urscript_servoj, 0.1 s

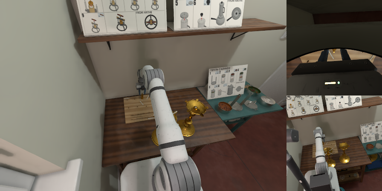R joints 0 67 58 0 55 -3, 766 -5 78, 0 0 -100, 5 -100 0, 39. Torso joints 570. Base. Camera 4 135 823, 69 -14 -71, -19 -98 0
servoj([0.0078, 1.1641, 1.0176, 0.0024, 0.9643, -0.0556])
rq_move(166)
set_torso([0.570])
set_base([0.000, 0.000, 0.0000])

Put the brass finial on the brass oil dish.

servoj([0.0077, 1.1854, 1.0069, 0.0024, 0.9536, -0.0557])
